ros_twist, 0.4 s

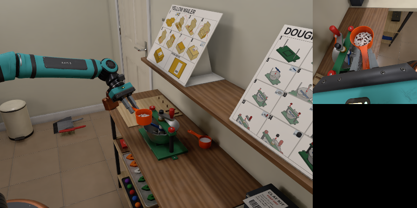R 720 84 198, 40 -62 -68, -84 -54 -1, 20. Base. Camera 557 -900 722, 23 86 -45, 96 -27 -2

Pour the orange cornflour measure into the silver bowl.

twist: {linear: {x: 0.062, y: 0.181, z: 0.018}, angular: {x: 0.00, y: 0.01, z: 0.06}}
gripper: {position: 0.000}
cmd_vel: {linear: {x: 0.000, y: 0.000}, angular: {z: 0.000}}
